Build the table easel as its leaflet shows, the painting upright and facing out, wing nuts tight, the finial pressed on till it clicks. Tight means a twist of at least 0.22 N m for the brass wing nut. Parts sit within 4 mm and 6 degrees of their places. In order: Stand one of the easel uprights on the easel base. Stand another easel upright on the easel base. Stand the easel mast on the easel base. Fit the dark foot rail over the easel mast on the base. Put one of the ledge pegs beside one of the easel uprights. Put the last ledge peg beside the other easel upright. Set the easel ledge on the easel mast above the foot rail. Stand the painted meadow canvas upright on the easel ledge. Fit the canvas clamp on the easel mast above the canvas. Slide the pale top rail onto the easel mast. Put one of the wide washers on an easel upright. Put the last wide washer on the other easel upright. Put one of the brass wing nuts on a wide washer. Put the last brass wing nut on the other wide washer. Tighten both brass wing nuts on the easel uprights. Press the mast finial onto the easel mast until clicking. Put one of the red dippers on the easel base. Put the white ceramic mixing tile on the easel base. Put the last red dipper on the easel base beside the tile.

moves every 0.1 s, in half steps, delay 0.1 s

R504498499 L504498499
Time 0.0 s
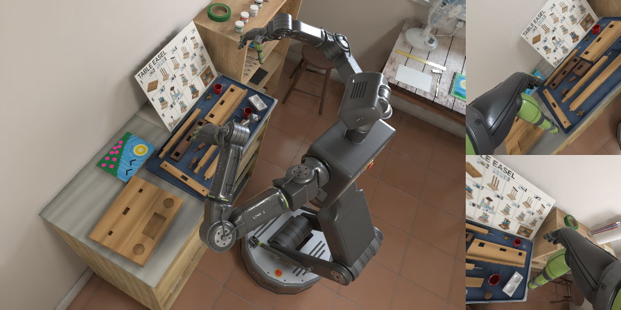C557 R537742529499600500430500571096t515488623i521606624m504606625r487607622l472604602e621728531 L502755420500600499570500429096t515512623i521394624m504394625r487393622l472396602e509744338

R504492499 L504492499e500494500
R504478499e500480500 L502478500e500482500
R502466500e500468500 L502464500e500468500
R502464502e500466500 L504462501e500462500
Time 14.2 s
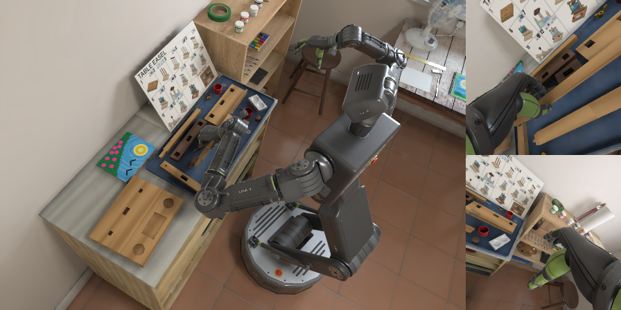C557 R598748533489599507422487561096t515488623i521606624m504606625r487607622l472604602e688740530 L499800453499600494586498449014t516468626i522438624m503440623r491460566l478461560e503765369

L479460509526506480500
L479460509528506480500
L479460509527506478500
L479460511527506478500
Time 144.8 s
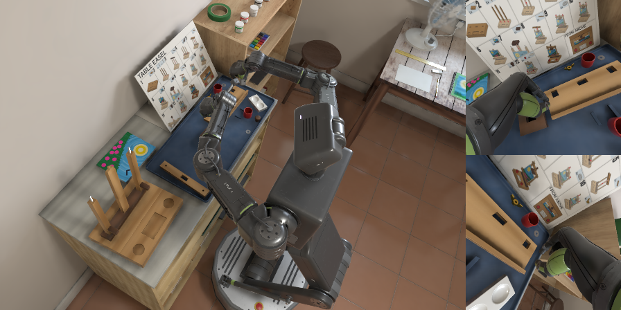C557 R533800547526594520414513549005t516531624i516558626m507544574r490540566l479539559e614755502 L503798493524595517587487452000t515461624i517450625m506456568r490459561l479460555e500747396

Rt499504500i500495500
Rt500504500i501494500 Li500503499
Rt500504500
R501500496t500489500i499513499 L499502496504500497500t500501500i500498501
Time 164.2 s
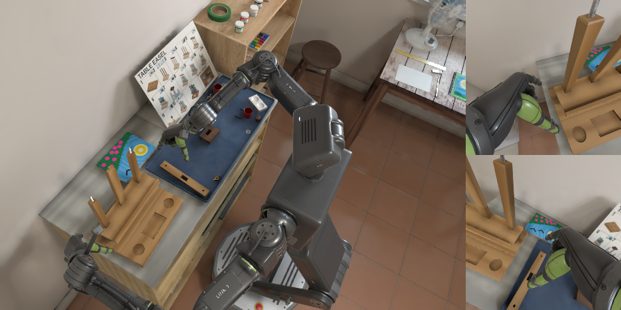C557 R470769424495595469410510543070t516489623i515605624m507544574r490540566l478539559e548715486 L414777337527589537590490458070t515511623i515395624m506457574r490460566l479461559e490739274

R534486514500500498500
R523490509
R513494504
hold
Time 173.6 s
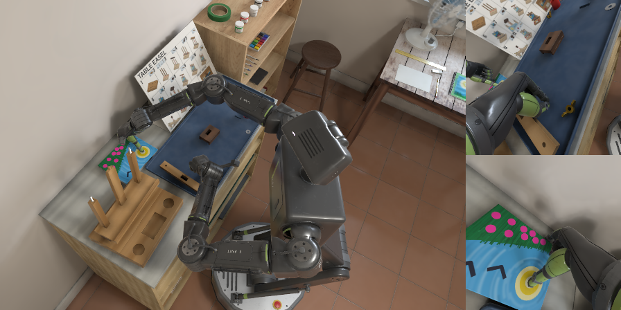C557 R420813456512599492414514549068t516491624i516605624m507544574r490540566l478539559e505738474 L495815426498600500540501408000t514461624i518451625m506456567r490459560l479459554e494762328

R507478495i499495502 Lt501494498
R506470497i499493502 Lm500500501
R508464497t499499500i498492503e501480504
R511458494i498492503e503474504 Lm500500499r500500499
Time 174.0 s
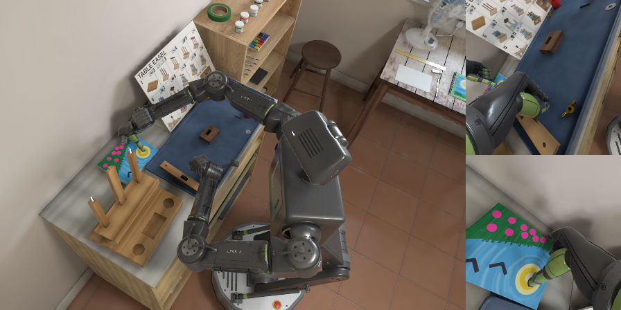C557 R421808456512599492414514549069t516491624i516607623m507544574r490540566l478539559e506735475 L495815426499600500540501408000t514461624i518451625m506456566r490458559l478460553e494761328

R513452492i498492503
R519450489 Lt500494497i501501499
R523450489i499491503 Li501501499
R524450487 Lt500495498
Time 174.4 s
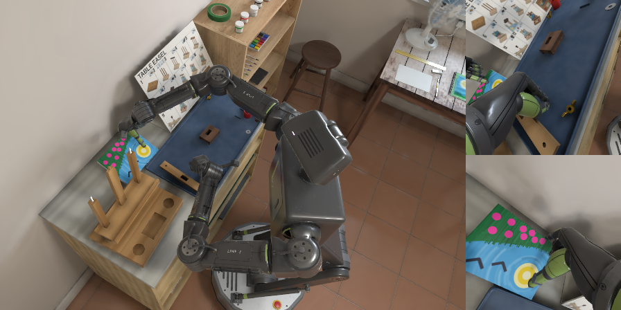C557 R423798454512599492414514549069t515490624i515606624m507544574r490540566l478539559e508729478 L495815426499600500540501408000t514461623i519451625m506456566r490458559l478460553e494762328

R528452484i499490503 Lt500495498i500500499l500499499
R534454481
R538458479i499490503
R540464479 Li500499499l501500500
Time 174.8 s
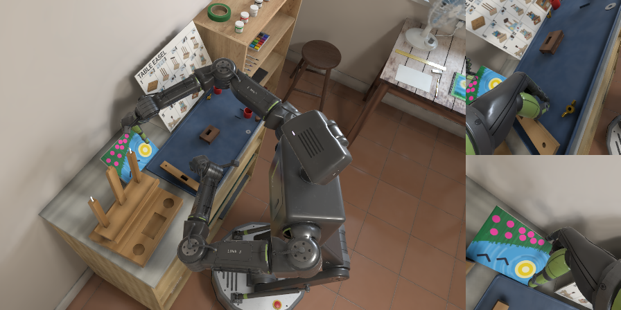C557 R428788451511599492414513549068t515490624i515603624m507544574r490540566l478539559e512724481 L495815426499600500540501408000t514462623i519452625m506456565r490458558l478459553e494762328

R543468476i500492502e513480510 Lt500495498i500499499
R545472476e513478508 Li500499499
R545478474
R545482474
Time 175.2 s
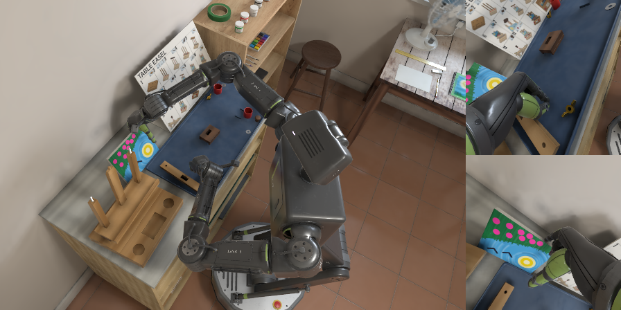C557 R437780447511599493414513549067t515490624i515601625m507544574r490540566l478539559e515720484 L495815426498600500540501408000t514462623i519452625m506456565r490458558l479459553e494762328

R543486474i500496501 Li500500499
R539492477 Lt501493499i500501499
R534496479i500498501 Li500502499
R530498482i501499500 Lt501492499
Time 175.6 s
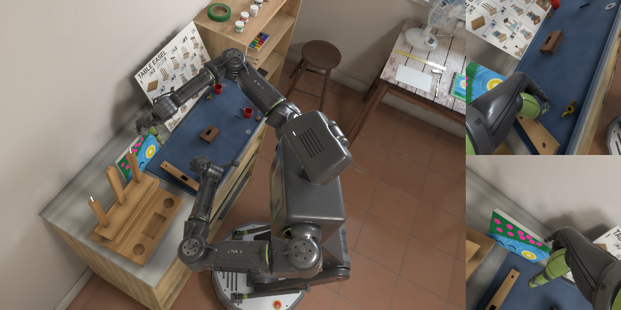C557 R445777442511599493414513549066t515490624i514599626m507544574r490540566l478539559e517718486 L495815426498600500540501408000t514462623i519452625m506456565r490458558l479459553e494762328

R526500484i501500500 Lt501492499i500503499
R522502487i501502500 Lt501491498
R519502489i501505499 Lt501492498i499503499
Ri501505499 Lt501494499i499502499m500500501r500500501l500501501
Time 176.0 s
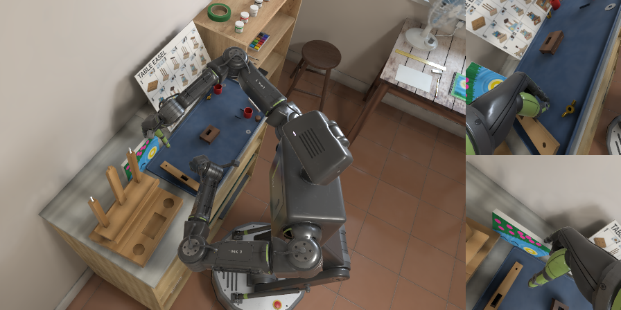C557 R450777439511599493414513550066t515490624i515599626m507544574r490540566l478539559e518718487 L495815426498600500540501408000t514461624i518451625m506456565r490458558l479459553e494762328

Lt501493498m500500502r500501502l500501502
R502502498i500502499
Lt501496499i501500500m500500503r500501502l501500502
Lm500501503r500500502l501501502
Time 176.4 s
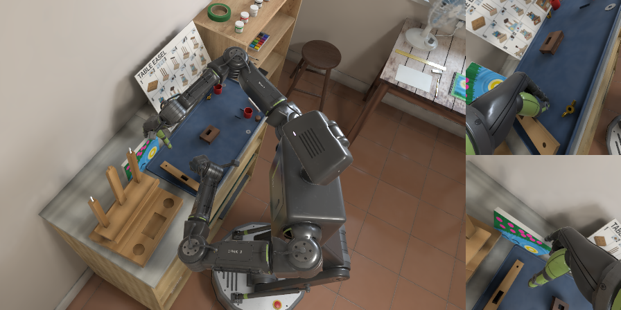C557 R451777439511599492414514550067t515490624i515601625m507544574r490540566l478539559e518718487 L495815426499600500540501408000t514461624i518451625m506456568r490459561l478460555e494762328

Lr500500502
Ri500504499 Lm500500502r500500502l500500502
Ll500500501
Ri500504499 Ll500500501
Ri501502499 Lt500496499i499499500m500500501
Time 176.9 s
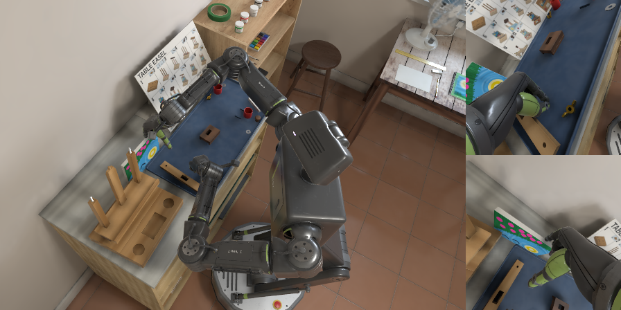C557 R451777439512599492414514550069t515490624i515604624m507544574r490540566l478539559e518718487 L495815426499600500540501408000t514461625i518450625m506456571r490459563l479461557e494762328

Ri501500500
R502500498t500497499i501502499 Lt500495498i500501499
R502494498 Lt501489496i502507497
R502486498 Lt502480491i503516492m500500499r500500499l501500499
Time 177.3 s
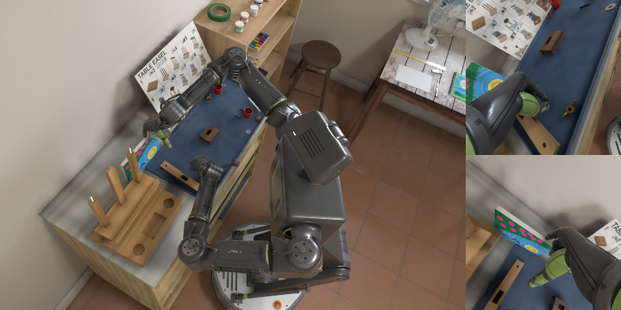C557 R451777439512599492414514550071t515489623i515607623m507544574r490540566l478539559e518718487 L495815426499600500540501408000t514461624i518451625m506456572r490459563l478461557e494762328

R500478498 Lt504470485i505524485m500500497r500500497l500499498
R496476499502500502500i500499501 L502500498t505466480i507530479m500500497l501499498
R480494505508498511500i499498501e495494495 L503488496t509462476i510535474m500500497r500500497l501499498
R463514511511498521500e493502495 L503470496t511462476i510536474m500500497r500500497l500499498
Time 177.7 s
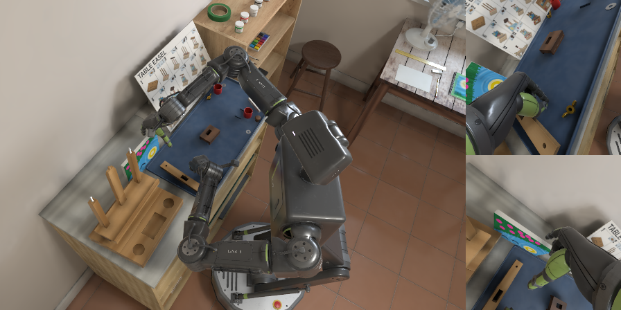C557 R449773439511599493414512550073t515487623i516607623m507544574r490540566l478539559e518716486 L495815426499600500540500408000t509450619i519461620m506456569r490459561l479460555e494761328

R461520511511498523500 L502456498t510475484i504517487m500500497l500500498
R469518510511500519500 L502452498t510477487i504513491m500500497r500499497l500500498
R481512507508500513500 L504454497i504513489m500500497l500499498
R490504503 L502460498i503513490m500500498l500499498
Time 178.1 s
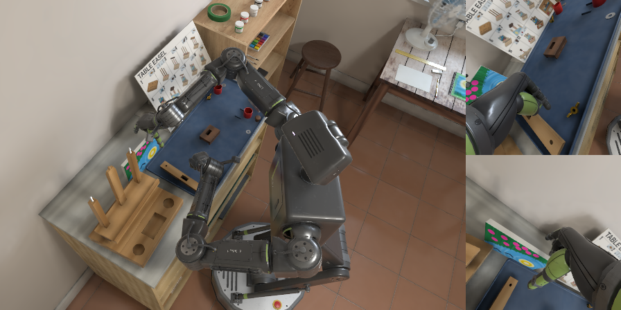C557 R441778442496600502413496549072t515487623i515606624m507544574r490540566l478539559e516718485 L495806426498600500540501408000t510440614i522474612m506453567r490459557l478459553e492756328

R498500498501500504500 L502470498t508484490i502504496m500500498r500499498l500499498
R502498498500500502500 L502480500t505491495i500498502m500499498r500499498l500499498e496484503
Lt504499500i500492506r500499498l500499498
Lt503506504i499486510m500499498r499499498l500499498
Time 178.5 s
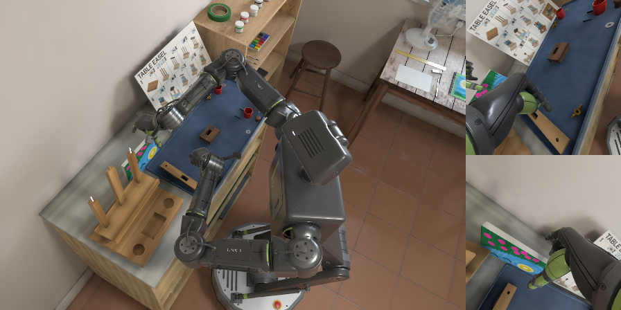C557 R440778443494600502413494549072t515487623i515606624m507544574r490540566l478539559e516719485 L495800426498600500540501408000t511438614i522475612m506449567r490457555l478458550e492753328

R502498498 L502498498t502513506i498481511m500499498r499499498
Lt502517507i499479511m500501499r499499499l501500500
Lt503516506m500504500r500500503l501501503
Li501491504m500505501r500501504l501502504
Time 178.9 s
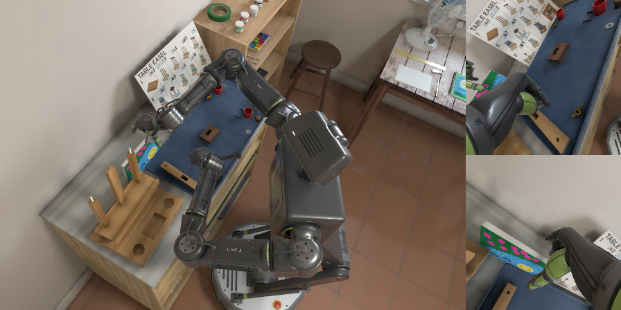C557 R440778443494600502413494549072t515487623i515606624m507544574r490540566l478539559e516719485 L495800426499600500540501408000t510449619i520458623m506450566r490457554l478457549e492753328

Lt503507502m501505501r500501505l501502504
Lr500501503
Lr500501502l501501502
Ri501500500m499500503 Lm500501501
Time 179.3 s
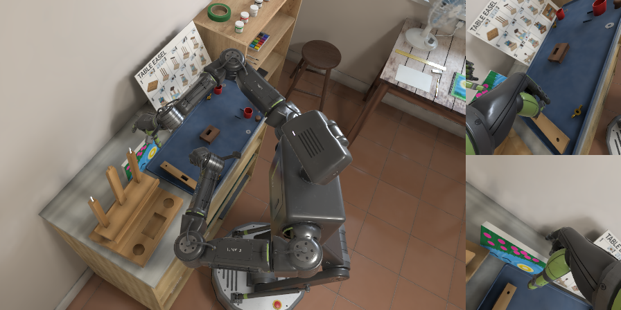C557 R440778443494600502413494549072t515487623i515606624m507544574r490540566l478539559e516719485 L495800426499600500540501408000t510452619i520456623m507455567r490458559l479459553e492753328

Ri504500500m499503518 Lt502505501i501494502r500500501l500500501
Ri506501500m498520539
Ri507501500m499544545
Rm501553530
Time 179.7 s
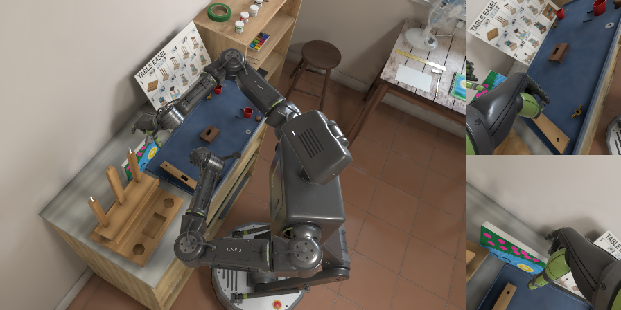C557 R440778443494600502413494549077t515487623i520606624m505554606r490540566l478539559e516719485 L495800426499600500540501408000t510455619i521453624m507456568r490458560l478460555e492753328

Rm502542510
Rm501522500 Lt501501501
hold
Rm500503500 Lt501500501
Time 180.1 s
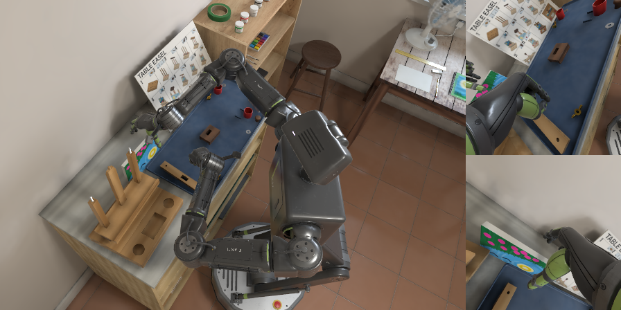C557 R440778443494600502413494549096t515487623i523606624m506605625r490540566l478539559e516719485 L495800426499600500540501408000t511457620i521450625m507456568r490458560l478460555e492753328

Lt503487495i500516493m500500501
Lt501506502i499496502m500500503r500501503l501501502
Lm500500506r500501506l501501505
Lt503507502r500501505
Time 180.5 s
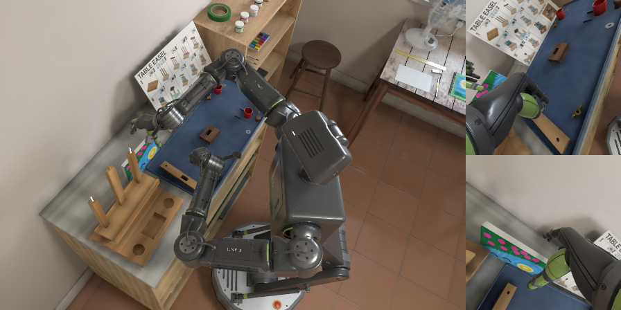C557 R440778443494600502413494549096t515487623i523606624m506607625r490540566l478539559e516719485 L495800426499600500540501408000t509458621i518450625m507456570r490459562l479460556e492753328

Lt502503501i501498501
R499502496t500516502i500484502m500489500 Li499500500
R497510490t500517502i500483502m500488500 Lt502501501i499502500
R494518487t500514501i500486501m500488500 Lt502498499i500509497
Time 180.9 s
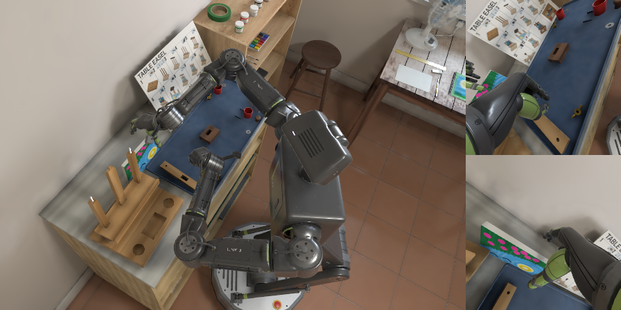C557 R439779442494600502413494549087t515496625i523596626m506600625r490540566l478539559e516719484 L495800426499600500540501408000t512463623i519446626m507456574r490460566l479461560e492753328

R494520487t500510500i500490500m500488500 Lt504481492i503525488m500500498r500500498l500500498
R499520490t500510500i500490500m500488500 Lt506465481i507536476m500500497r500500497l500500497
R501518494t500512500i500490500m500488500 Lt506469484i507529481m500500497r500500497l501500497
R501514496t500510500i500489500m500488500 Lt507479490i506519489m500500497r500500497l501499497
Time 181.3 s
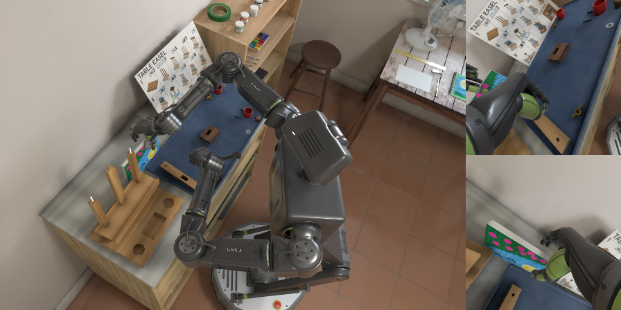C557 R438784440494600502413494549057t515511625i523582626m506585625r490540566l478539559e513722483 L495800426499600500540501408000t509453619i519464619m507456572r490460564l479461557e492753328

Rt500509500i500495500m500488500 Lt505501501i500495503m500500497r500500497
Rt500502500i500494500m500495500 Lt504509504i500487507m500500497r500500497l500500498
Rt500504500m500495500 Lt503514506i499482508m500500497r500500497l500500498
Rt500503499i500496499m500498499 Lt503513505m500500497l500500498
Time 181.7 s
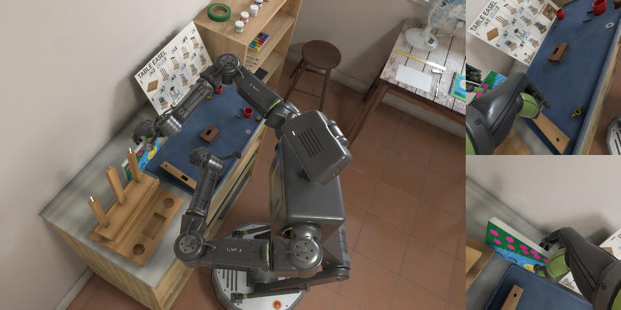C557 R438786440494600502413494549038t515520625i523573626m506573625r490540566l478539559e513722483 L495800426499600500540501408000t510451618i520466618m507456568r490460560l479460554e492753328

Rt500504500i500495500m500496500 Li501487506r500499499l500499499
Rt500505500i500494500m500495500 Lt503508503i501491504m500500499r500498500
Rt500505500 Lm500500501r500499501l500500501
Rt500506500i500494500m500495500 Lm500500502
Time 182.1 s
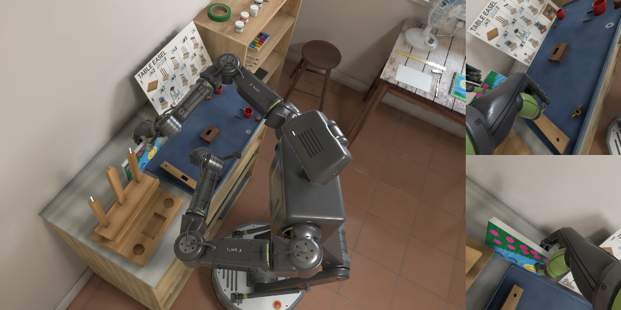C557 R438786440494600502413494549027t515525625i523566626m506568625r490540566l478539559e513722483 L495800426499600500540501408000t510460621i520454624m507456566r490458559l479459553e492753328

Rt500505500i500494500m501495500 Lt502497499i501504499m500500502r500500501l500501502
Rt500505500i500494500m501495500 Lt504479491i504522489
Rt500505500i500493500m500495500 Lt506465480i506534476m500500499r500500499l500500499
Rt500505500i500493500m500495500 Lt507467480i508532475m500500497r499499497l501499498
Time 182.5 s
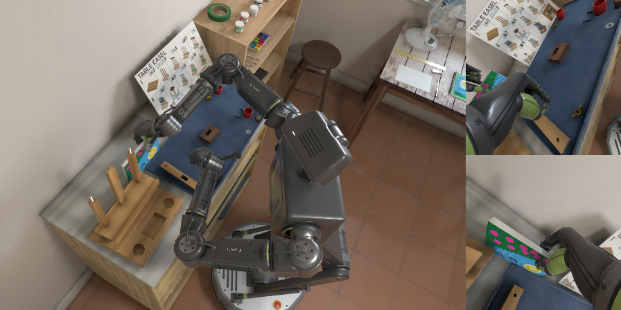C557 R438786440494600502413494549014t515531625i524560626m507562625r490540566l478539559e513722483 L495800426499600500540501408000t509458621i518456623m507456568r490458560l478460555e492753328

Rt500500499i500499499m500495500 Lt507482490i506515489l501499498
Rm500495500 Lt505500501i502495504m500500497r500499497l500499498
Rt501519494i498489496m499494497r500500499 Lt504508505i501486510m500500497l500499498
Rt504536486i496480493m499488493r500500497l501501498 Lt503514506i500482510r500499498l500499498
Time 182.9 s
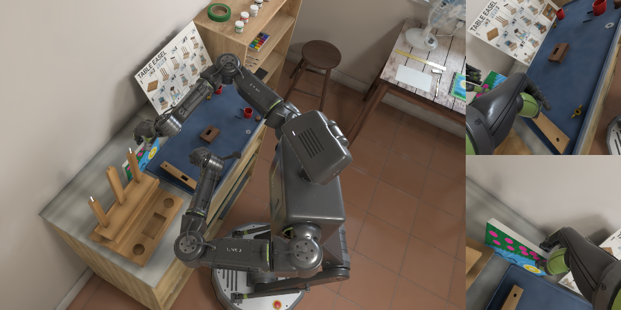C557 R438786440494600502413494549012t515530625i524558625m507557626r490540566l478539559e513722483 L495800426499600500540501408000t510445614i521471614m506455564r490457557l478459552e492753328

Rt507547475i494475489m498481488 Lt502519508i501480510m500499497r500499498l500499498
Ri494474488m498480488r500500497l501501497 Lt501515506m500501500r499500500l500500501
R502492498t506544475i494473487r500500497 Lm500501503r500501503l501501502
R502480498i492474487l500500498 Lm500501504r500501504l501501503
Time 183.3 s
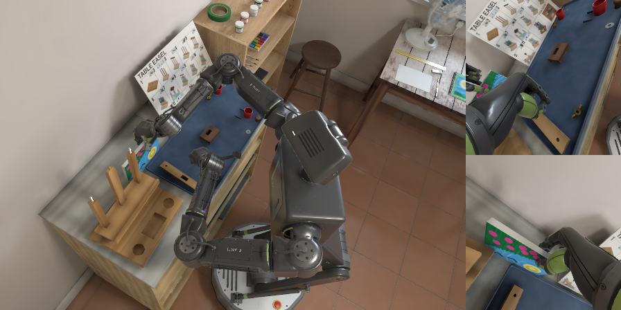C557 R438785440494600502413493549008t516533625i526556626m508557625r490540562l479540556e513722483 L495800426499600500540501408000t511461622i521451625m507455562r490457555l478458551e492753328

R502464498r500500497l500500498 Lt502487495i500515493m500500504r500501504l501501503
R504450497e506476499 Lt505471485i505530482r500500502
R504448497r500500497l500501498 Lt506466480i510533476m500500499r500499498l500500499
R501456496 Lt506475487i508524485m500500497
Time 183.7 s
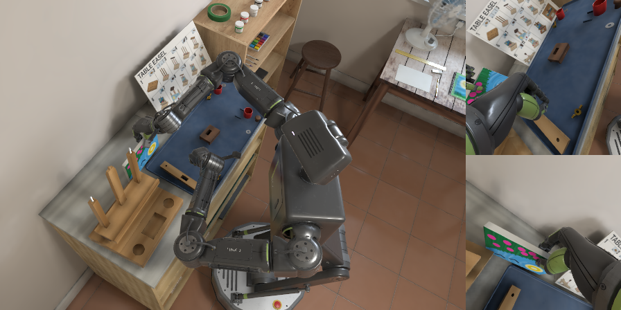C557 R438778440494600502413493549008t515533625i525556626m508557625r490540559l479540554e515718483 L495800426499600500540501408000t509454619i519461620m507456567r490458560l479459554e492753328

R502470498t507545474r499501498l500501498 Lt504496499i503499500l500499498
Lt503508505i501488508m500500497r500499498l500499498
Lt502514507i500482510r500499498l500499498
Rr500501499l500501499 Lt502519508i501480510m500499497r500499498l500499498
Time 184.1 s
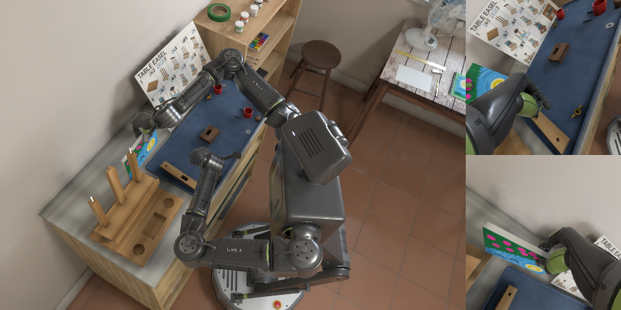C557 R438773440494600503413493549008t515533625i525556626m508557625r490541557l478541552e515716483 L495800426499600500540501408000t510447616i519467616m506455563r490457556l478458551e492753328

Lm500500501r500501500l501500500
Lm500501503r500501502l501501502
Lt502498499i500504498m500501505r500502504l501502504
Lt504478490i503522488
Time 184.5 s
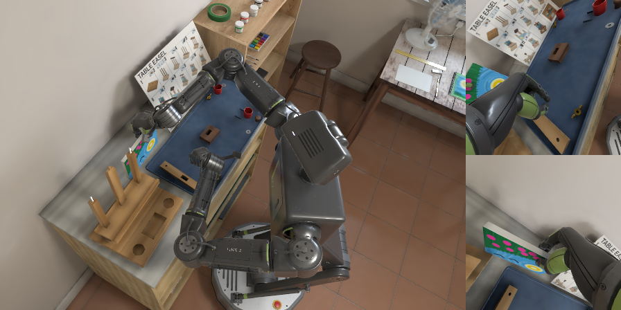C557 R438773440494600502413493549008t515533625i525556626m508557625r490542556l478542551e515717483 L495800426499600500540501408000t512464623i521450625m506456564r490457557l478459552e492753328

R502496498 Lt506464480i505535477m500500501r500500501l500500501
Li508531478m500500497r499499498l500499498
Lt507482491i506514490
Lt504497498i503500499m500500498
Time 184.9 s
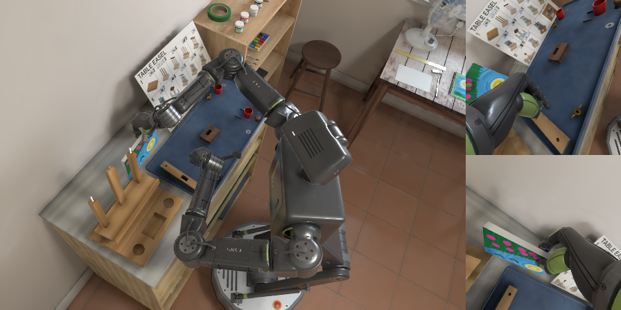C557 R438773440494600502413493549008t515533625i525556626m508557625r490542556l478542551e515716483 L495800426499600500540501408000t510444613i522473612m506455565r490458558l478459552e492753328

Lt503503502i500485509m500501503r500500499
Rt508544475i492474486r500501499 Lt497526510i498461516m499500527r500501501
Lt500553512i501436513m498475553r500500503l501502502
Lt500557507i508436503m499448554r500501504l500501503
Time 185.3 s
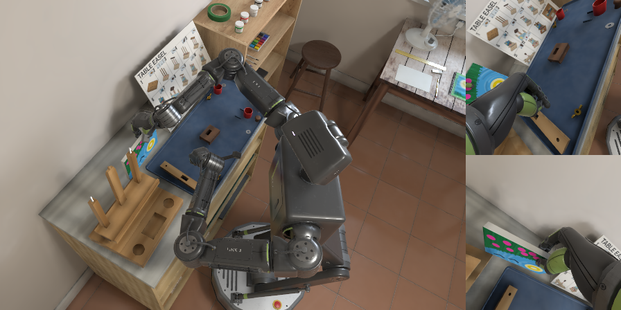C557 R438773440494600502413493549008t515533625i525556626m508557625r490542556l478542551e515716483 L495800426499600500540501408000t508458621i521446626m506458583r490458558l478459552e492753328

Lt502541499i505463496m501442530r500500505l501502506
Lt503524496i503482495r500501506l500501505
Lt504512497m501483499
Lt503505499i499497499r500501503l500500502
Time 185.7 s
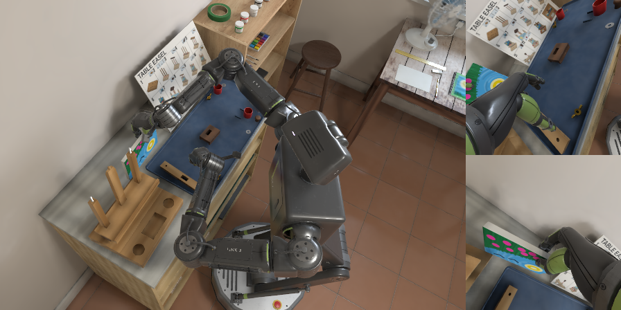C557 R438773440494600502413493549008t515533625i525556626m508557625r490543556l478542551e515716483 L495800426499600500540501408096t511511623i526394624m506398626r490459564l478461558e492753328

Lt502501500
R506492503496500501500 L499494494502500500500t501492502i499513502m500509500
R515480518488498502500 L491484481507496495500t501488502i499516502m500512500
R525466533480498501500 L482472468513490488500t501489501i499514501m500512500
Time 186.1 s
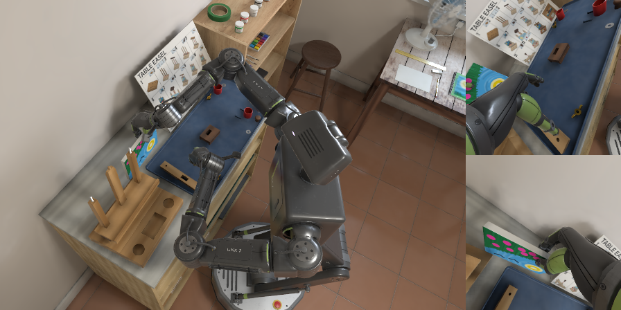C557 R439772441494600500413495549008t515533625i525556626m508557625r490543556l478542551e518717486 L494800425499600501540502409094t514509624i525401625m506399625r490460566l478461559e491753325

R532458544474498501500t509545474i492474486 L474462457518488484500t501488500i500511500m500512500
R533454548470498504500 L471456449522486483500t501489500i500511500m500512500
R531452548467498506500 L469454446524484481500t500487500i500511500m500512500
R530456544465498507500 L467454446523484479500t500488500i499504500m500510500
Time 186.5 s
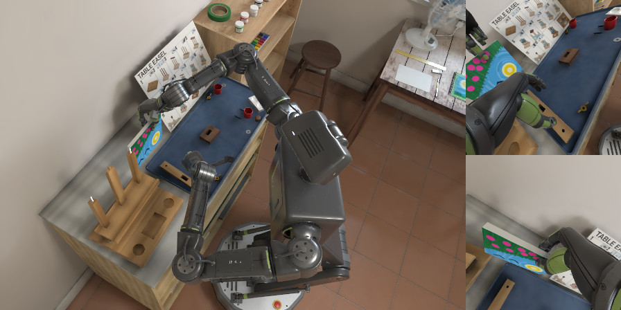C557 R445764451492598479412503548008t515533625i525556626m508557625r490543556l478542551e533720498 L489791416510598517550509414063t515494624i524417626m506415625r490460566l478461559e493755309

R527460539467500508500 L467454446521484479500t500496500i500505500m500505500
R522462531467500508500 L467454446522486481500t500497500m500503500e517498431
R520464526467500510500 L466454444524486481500t500497500i500503500e521498431
R517466520467500512500 L468456444524484481500t500494499i499503499m500504499r500500499
